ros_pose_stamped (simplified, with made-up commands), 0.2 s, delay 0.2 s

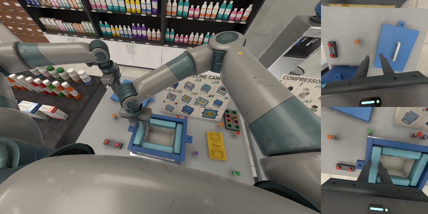R 322 156 150, 0 0 -100, -1 -100 0, 32. L 501 339 179, 0 0 -100, 99 16 0, 40. Base. Camera 124 16 692, 52 9 -85, 18 -98 0
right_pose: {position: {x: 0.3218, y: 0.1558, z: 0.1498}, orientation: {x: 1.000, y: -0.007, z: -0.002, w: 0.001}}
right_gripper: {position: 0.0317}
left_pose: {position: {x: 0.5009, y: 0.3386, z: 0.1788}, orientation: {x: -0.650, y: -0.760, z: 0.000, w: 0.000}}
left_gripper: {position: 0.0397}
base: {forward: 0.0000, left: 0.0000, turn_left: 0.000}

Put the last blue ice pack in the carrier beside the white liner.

right_pose: {position: {x: 0.3219, y: 0.1556, z: 0.1468}, orientation: {x: 1.000, y: -0.007, z: -0.003, w: 0.001}}
right_gripper: {position: 0.0000}
left_pose: {position: {x: 0.5008, y: 0.3386, z: 0.1787}, orientation: {x: -0.650, y: -0.760, z: 0.001, w: 0.001}}
base: {forward: 0.0001, left: 0.0001, turn_left: 0.000}
